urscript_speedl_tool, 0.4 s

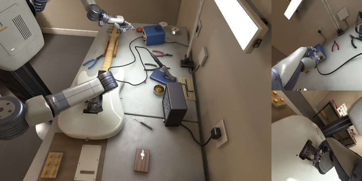R -217 652 425, 1 98 19, -100 0 9, 0, tips 18 35 106, 19 53 107, 6 45 64, -10 41 57, -22 41 52. L -79 578 938, 36 93 9, -90 37 -22, 0, tips 33 -78 94, 29 -110 121, 5 -40 64, -10 -37 59, -22 -37 54. Base. Camera 716, 0 79 61, 100 0 0

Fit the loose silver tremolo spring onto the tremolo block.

speedl(in_tool([0.002, 0.001, 0.014, -0.01, 0.14, 0.00]), a=5) # right
rq_move(255) # right
set_thumb([0.001, 0.004, -0.001]) # right
set_index([0.000, 0.000, 0.000]) # right
set_middle([0.000, 0.000, 0.000]) # right
set_ring([-0.001, 0.003, -0.001]) # right
set_little([0.000, 0.000, 0.000]) # right
speedl(in_tool([0.000, 0.000, 0.000, 0.00, 0.00, 0.00]), a=5) # left
rq_move(255) # left
set_thumb([0.000, 0.000, 0.000]) # left
set_index([0.000, 0.000, 0.000]) # left
set_middle([0.000, 0.000, 0.000]) # left
set_ring([0.000, 0.000, 0.000]) # left
set_little([0.000, 0.000, 0.000]) # left
set_base([0.000, 0.000, 0.000])
